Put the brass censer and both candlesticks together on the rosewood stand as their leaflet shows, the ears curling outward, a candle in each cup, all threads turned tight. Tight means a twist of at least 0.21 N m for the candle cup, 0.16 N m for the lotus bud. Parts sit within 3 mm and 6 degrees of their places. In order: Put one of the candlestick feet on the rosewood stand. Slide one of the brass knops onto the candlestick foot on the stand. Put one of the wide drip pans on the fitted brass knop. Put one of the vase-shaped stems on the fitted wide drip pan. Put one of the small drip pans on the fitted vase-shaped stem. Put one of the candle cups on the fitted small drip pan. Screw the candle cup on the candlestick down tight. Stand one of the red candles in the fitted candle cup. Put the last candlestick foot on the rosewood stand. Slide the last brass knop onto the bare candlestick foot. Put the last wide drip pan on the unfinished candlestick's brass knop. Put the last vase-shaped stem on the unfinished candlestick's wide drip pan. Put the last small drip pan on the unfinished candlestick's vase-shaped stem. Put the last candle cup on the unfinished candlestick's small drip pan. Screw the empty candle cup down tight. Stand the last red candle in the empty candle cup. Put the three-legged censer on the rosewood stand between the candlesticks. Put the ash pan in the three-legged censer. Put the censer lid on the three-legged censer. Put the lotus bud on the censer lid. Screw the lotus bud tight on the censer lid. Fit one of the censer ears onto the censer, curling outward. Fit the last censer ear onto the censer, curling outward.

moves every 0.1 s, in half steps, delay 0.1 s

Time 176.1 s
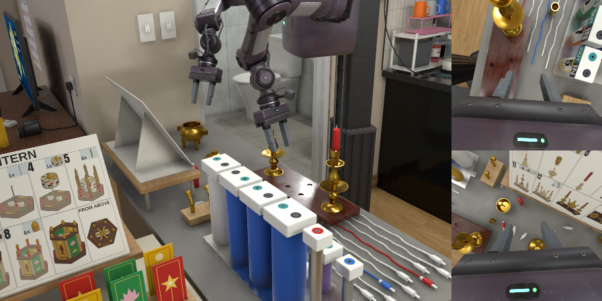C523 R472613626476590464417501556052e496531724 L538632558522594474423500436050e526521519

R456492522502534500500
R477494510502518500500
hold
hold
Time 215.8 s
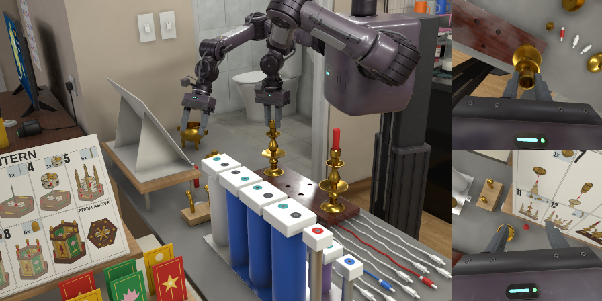C523 R466631600471587460419500558068e532557686 L536630603501600500430500571028e541526536

L502502498500608500500e522470518
L502502498500608500500
L502502498500608500500e513486511
L502502498500608500500e500502502
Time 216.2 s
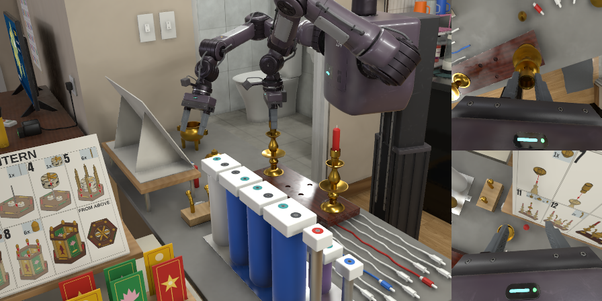C523 R466631600471587460419500558068e532557686 L536631603501600500505500600028e546519540

L502502498500608500500e500502504
L502502498500608500500e498504502
L502502498500608500500e494508498
L502502498500608500500e498502502
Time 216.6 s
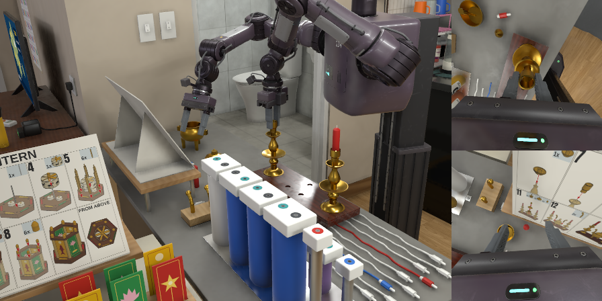C523 R466631600471587460419500558068e532557686 L536631603500600499577500564028e547519540

L502502498500608500500e498502502
L502502500500608500500e494506500
L502502500500606500500e498504502
L502502498500608500500e498504500
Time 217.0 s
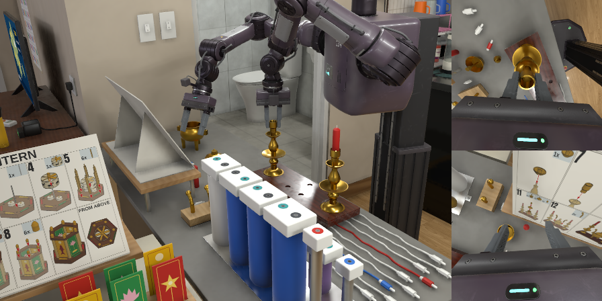C523 R466631600471587460419500558068e532557686 L536631603500600499599500488028e547519540

L502502498500608500500e500502502
L502502500500608500500e498502502
L502502500500608500500e494506500
L502502498500608500510e498504502
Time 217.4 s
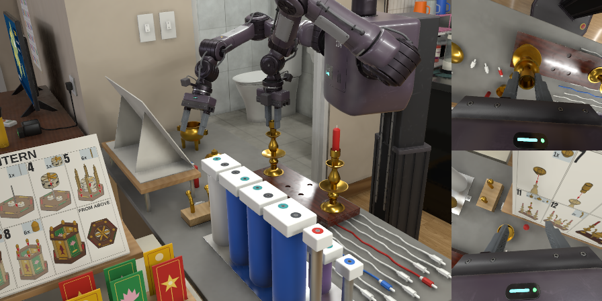C523 R466631600471587460419500558068e532557686 L536631603499600500558500419028e547519540

L502502498500608500500e500502502
L504502498500600500500e500502504
L504502498500562500500
L502502498500522500500
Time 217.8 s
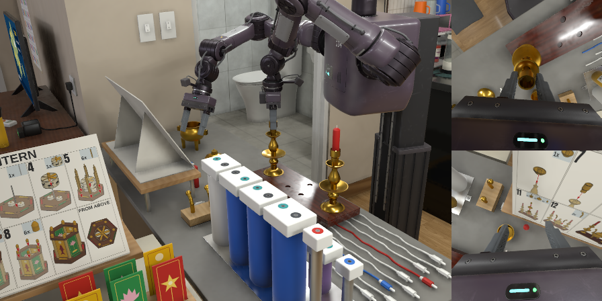C523 R466631600471587460419500558068e532557686 L536631603500600500487500401038e547519540

hold
hold
L504498500
hold
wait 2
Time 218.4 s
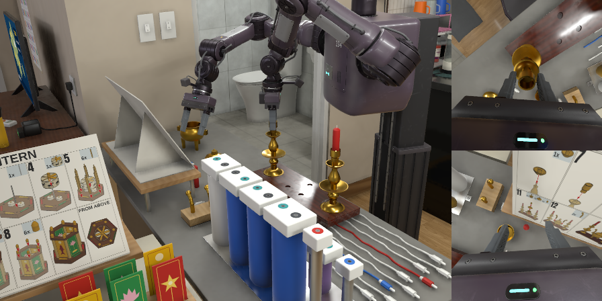C523 R466631600471587460419500558068e532557686 L536631603500600500483500401038e547518540

L502498498500454500500
L502496498500408500500
L502496498500394500500
L502498498500392500500
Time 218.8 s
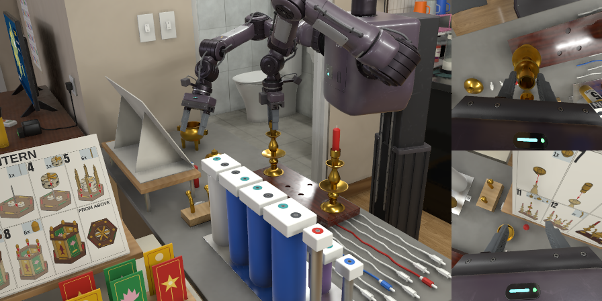C523 R466631600471587460419500558068e532557686 L536631603500600500527500404038e545521539

L502500498500392500500
L502500500500392500500
L504498500500394500500
L504498498500394502500
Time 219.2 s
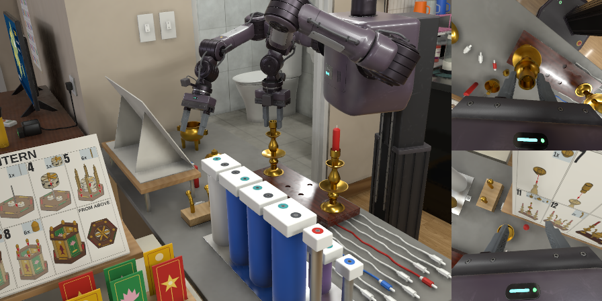C523 R466631600471587460419500558068e532557686 L536631603500600500589500455038e540528536

L502500498500392502500
L502500498500392500500
L502498498500392500500e492520499
L504498498500392500500e498506502
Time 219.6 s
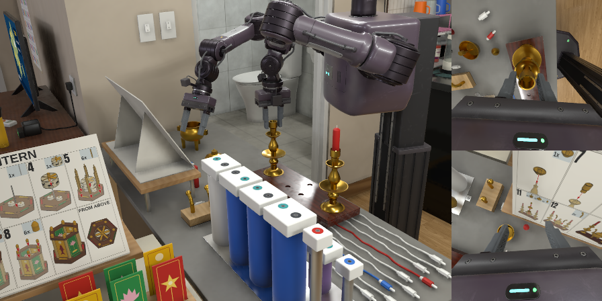C523 R466631600471587460419500558068e532557686 L536631603500600500594500534038e537535534

L504500500500392500500e500500502
L504500500500392500500e500502502
L502498498500392500500e500500500
L502498498500392500500e500500502
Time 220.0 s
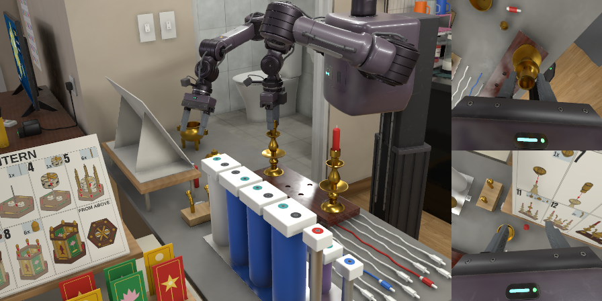C523 R466631600471587460419500558068e532557686 L536631603500600500539500592038e536536534

L502500498500392500500e498506500
L504500498500392500500e498506500
L504498498500392500500e498504500
L502498498500394500500e500500502
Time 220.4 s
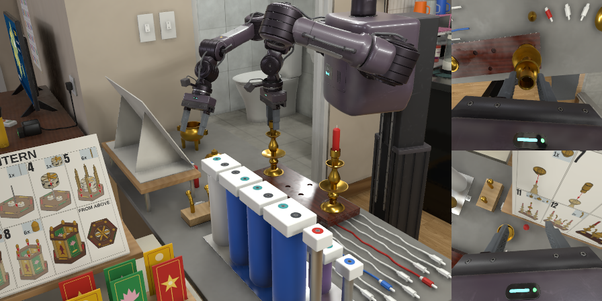C523 R466631600471587460419500558068e532557686 L536631603501600500458500591038e536536533

L502500498500394500500e500502502
L502498498500392500500e502498504
L504498500500392500500e500502502
L504500498500392500500e500500504
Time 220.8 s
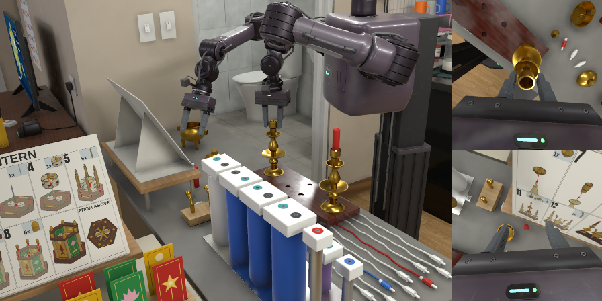C523 R466631600471587460419500558068e532557686 L536631603500600500405500532038e536536533

L502500498500392500500e498504500
L502498498500392500462e500500502
L502498500500392500500
L502498498500400500500e494518500
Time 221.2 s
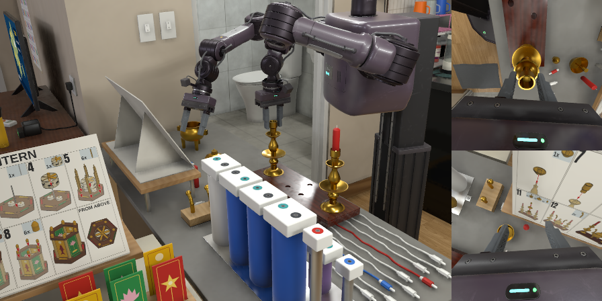C523 R466631600471587460419500558068e532557686 L536631603500600500412500452038e536536533

L502500498500438500500
L504500498500486500500
L504500498500542500500
L502500498500586500500
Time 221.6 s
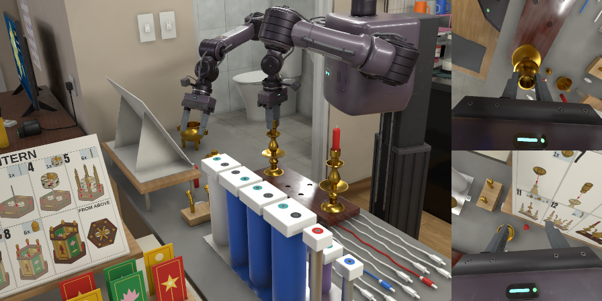C523 R466631600471587460419500558068e532557686 L536631603500600500431500427028e535539533

L504500498500606500500
L504502498500608500500e513470509
L502502498500608500500
L502502498500608500500
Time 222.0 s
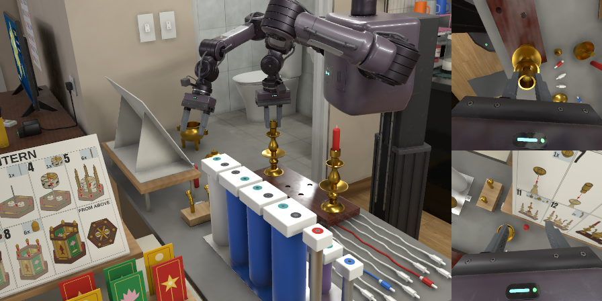C523 R466631600471587460419500558068e532557686 L536631603500600500400500497028e537533534

L502502498500608500500e517470513
L502502498500608500500
L502502498500608500500
L502502498500608500500e521470516
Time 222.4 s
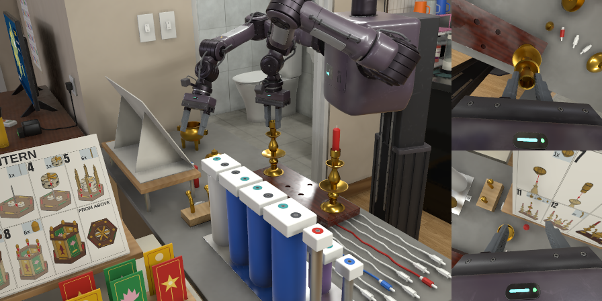C523 R466631600471587460419500558068e532557686 L536631603500600500430500572028e541526536

L502502498500608500500
L502502498500608500500
L502502498500608500500e513486511
L502502498500608500500e502500506
